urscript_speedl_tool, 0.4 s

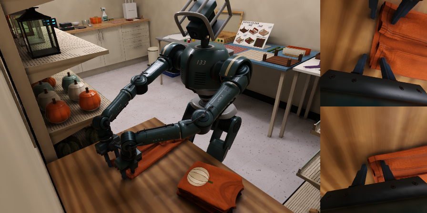R -260 733 795, 15 98 -16, 70 0 71, 39. L -183 733 716, -15 98 15, 71 0 70, 38. Base. Camera 1551, -3 49 87, 100 6 0

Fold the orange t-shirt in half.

speedl(in_tool([-0.002, 0.006, 0.002, 0.00, 0.00, 0.00]), a=5) # right
rq_move(175) # right
speedl(in_tool([0.000, 0.006, 0.004, 0.00, 0.00, 0.00]), a=5) # left
rq_move(174) # left
set_base([0.000, 0.000, 0.000])
